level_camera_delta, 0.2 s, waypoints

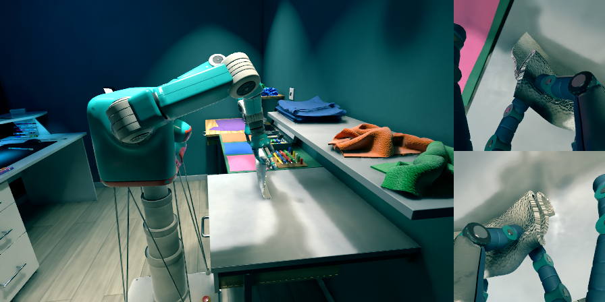R 149 379 928, 23 97 0, -92 22 -32, 8, tips 0 -17 122, 75 0 122, 0 4 124, -76 0 122. L 139 380 1141, 24 97 1, 95 -23 -22, 7, tips 0 16 121, 75 0 122, 0 -4 121, -83 0 119. Base. Camera 1298, -1 33 94, 100 3 0

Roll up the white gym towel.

R463519500500500500492t500527481i500500500m500463460r500500500 L464519499500500500493t500474482i500500500m500532468r499500499 B500500500
